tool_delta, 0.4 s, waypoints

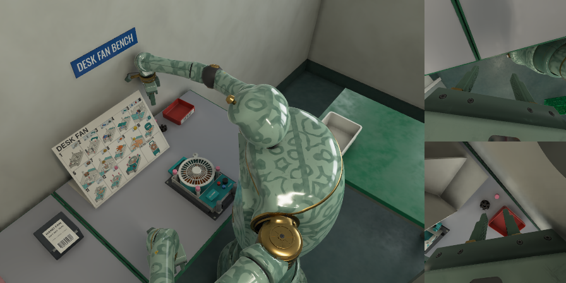R -275 1075 1180, 1 100 1, -34 0 94, 34. L -137 1117 415, 0 100 0, 93 0 36, 70. Base. Camera 1231, 0 76 65, 100 0 0

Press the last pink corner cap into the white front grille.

R494498516500508515498 L500500500 B500500500
